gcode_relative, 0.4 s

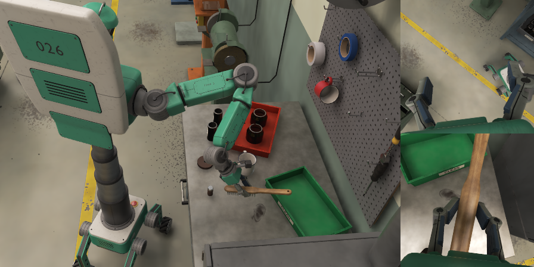R -89 -710 221, 4 -64 -77, -100 -7 0, 29. L 371 352 332, 41 -14 -90, -30 -95 1, 116. Base. Camera -1051 -792 1494, 67 20 -71, 31 -95 2

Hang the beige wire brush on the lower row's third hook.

T1 G91 G1 X61.9 Y-52.9 Z53.0 A-5.1 B1.6 C11.1 S0.0
